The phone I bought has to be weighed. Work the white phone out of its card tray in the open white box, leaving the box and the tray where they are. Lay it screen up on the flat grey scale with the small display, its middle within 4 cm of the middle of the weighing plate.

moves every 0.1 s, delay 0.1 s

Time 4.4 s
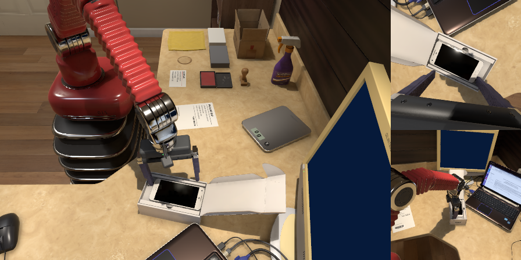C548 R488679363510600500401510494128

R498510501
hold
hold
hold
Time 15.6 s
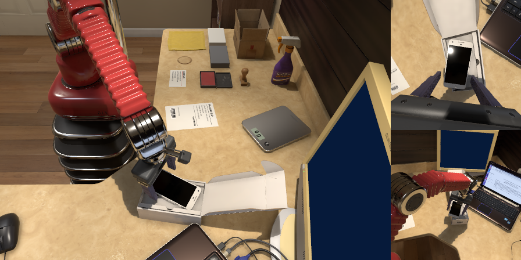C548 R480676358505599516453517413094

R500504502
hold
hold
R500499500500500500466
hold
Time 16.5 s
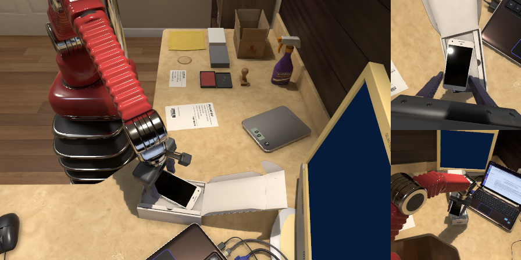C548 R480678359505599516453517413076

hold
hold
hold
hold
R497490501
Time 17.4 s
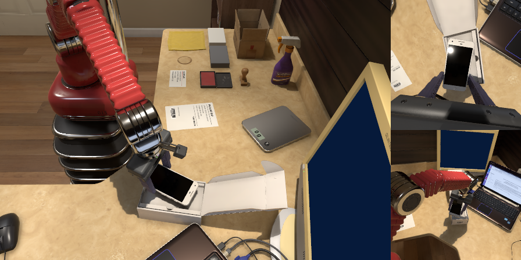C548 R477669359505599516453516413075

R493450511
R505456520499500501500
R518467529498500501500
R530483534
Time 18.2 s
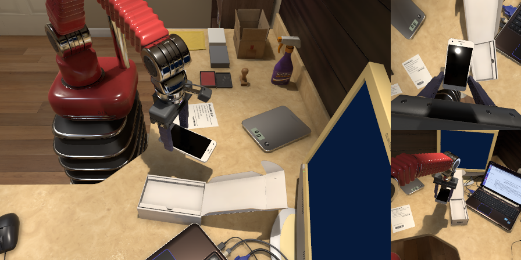C548 R492649381504599512453512413075

R541509533498500499500
R541509532498500500500
R542509532498501500500
R542509531498501499500
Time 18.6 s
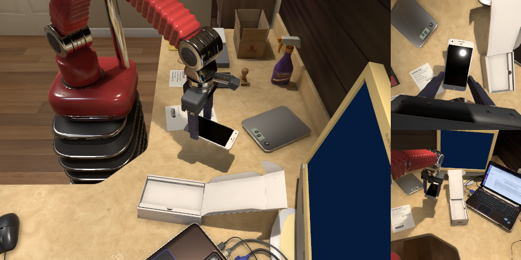C548 R510654395503600508453509412075

R543508530498500499500
R543508529
R544508528498500499500
R545509527498500499500
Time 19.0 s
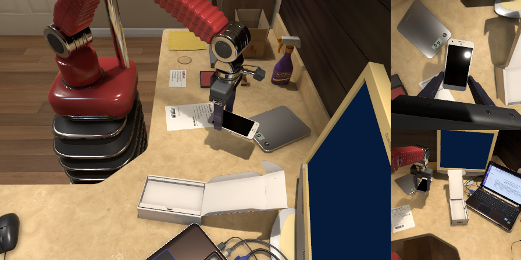C548 R528658408503600506452506412075

R545508527498500499500
R545509526498500499500
R545509526498500499500
R545511526498500500500
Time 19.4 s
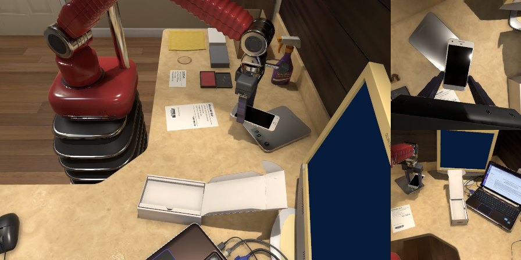C548 R548662419503600502452503412075

R545512526498500500500
R543517524498500499500
R540522521
R534526516499500499500
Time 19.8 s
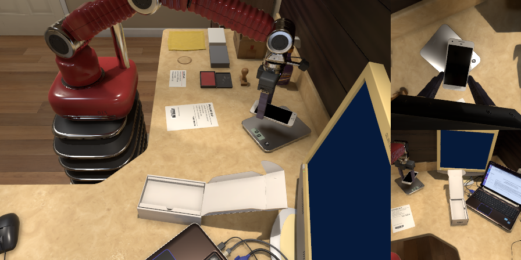C548 R566669430502600499452501412075

R526528512
R518527507499500499500
R511524504
R507518501
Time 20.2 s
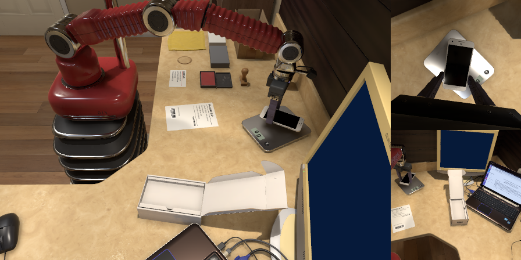C548 R576682435502600498452500412075

R505512500
R503505500
hold
hold
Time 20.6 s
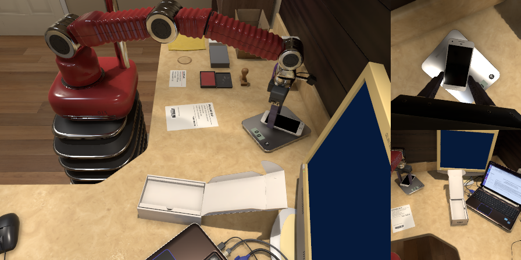C548 R578687435503600498452500412075

hold
R500500500
R500501500
R500503500
R500503500
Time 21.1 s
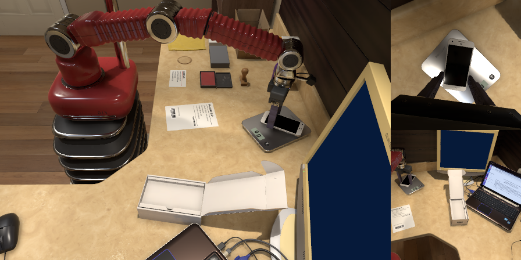C548 R578687435503600498452500412075

R500504500
R500503500
R500503500
R500498500
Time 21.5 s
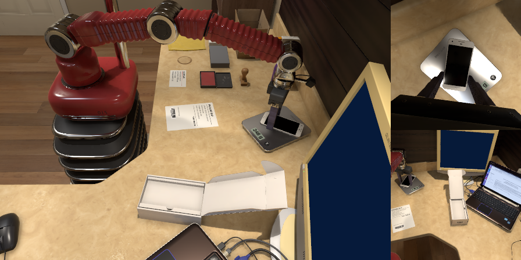C548 R578689435503600499452500412075

hold
hold
hold
hold
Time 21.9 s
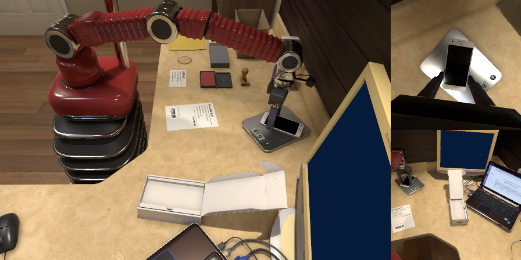C548 R578689435503600498452500412075

hold
R500499500500500499519
R500497500500500499521
R500490500
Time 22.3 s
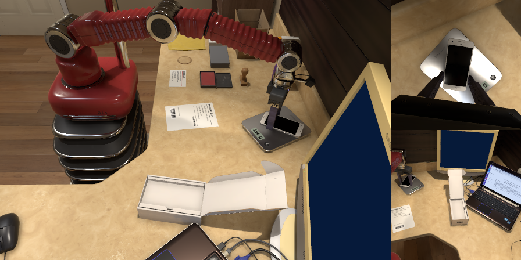C548 R578689435504600498452500412075

R500480500500500500522
R498470501
R495464501500500500505
R491462503
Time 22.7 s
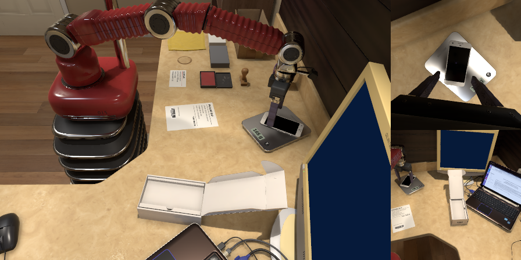C548 R578679435504600498452500412099

R488465503
R487470504
R487476504
R489482504
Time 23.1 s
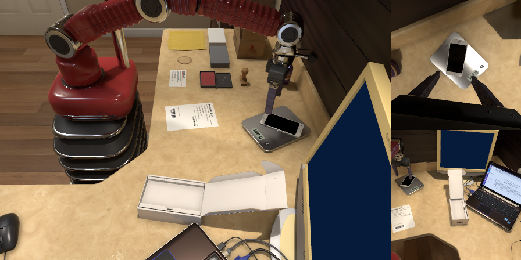C548 R573666437504600498452500412099

R492487503
R495493501
hold
hold
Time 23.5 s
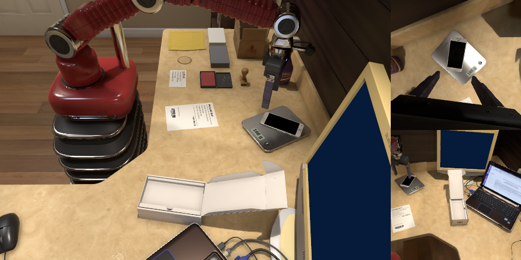C548 R570661437504600498452500412099

hold
hold
hold
hold
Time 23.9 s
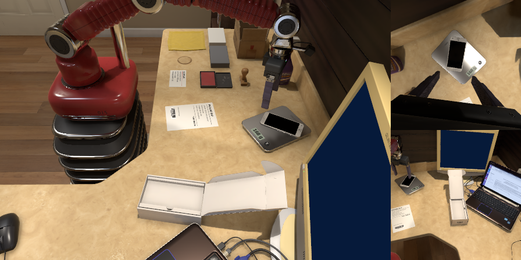C548 R570661437504600498452500412099

hold
hold
hold
hold
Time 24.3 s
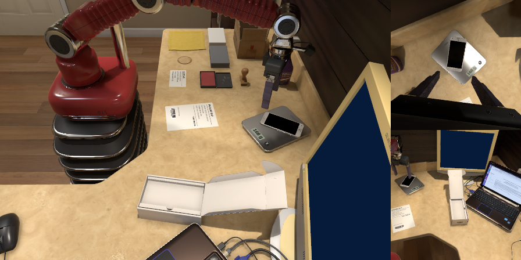C548 R570661437504600498452500412099

done
